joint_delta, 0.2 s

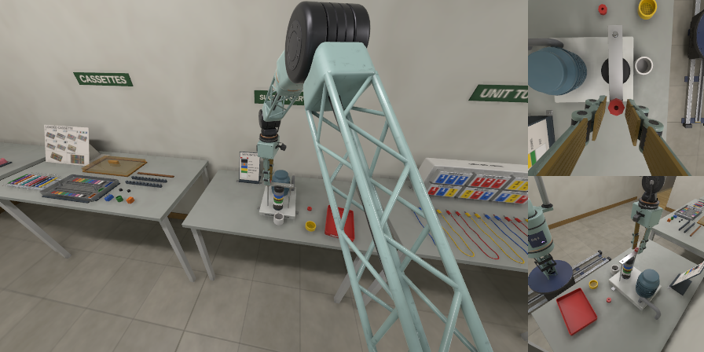R joints -22 45 83 0 52 121, 859 330 246, 0 0 -100, -99 15 0, 38. Torso joints 148. Camera 67 224 834, 80 13 -58, 16 -99 0

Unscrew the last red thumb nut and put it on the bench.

R500500500500501618500
